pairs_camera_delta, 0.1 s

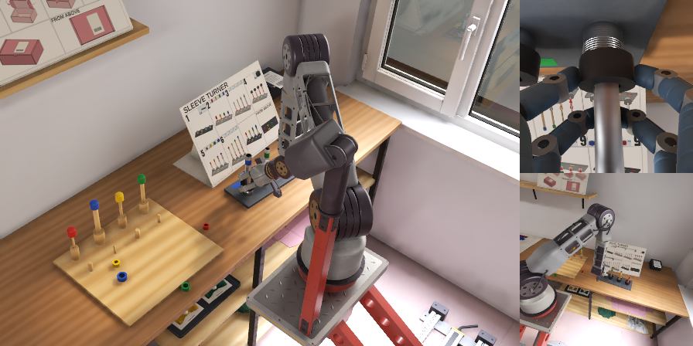R -45 20 2043, -55 19 82, -70 44 -57, 39, tips 18 -27 146, 18 28 146, -18 5 140, -18 -5 140. Base. Camera 1425, 6 -75 -65

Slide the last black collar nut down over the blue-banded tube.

position x=+0 y=+4 z=+4 grip=-15 thumb thumb_x=+0 thumb_y=+33 thumb_z=-14 index index_x=+0 index_y=-46 index_z=-23 middle middle_x=+0 middle_y=-18 middle_z=-11 ring ring_x=+0 ring_y=+19 ring_z=-11 | base forward=+0 left=+0 turn_left=+0.0
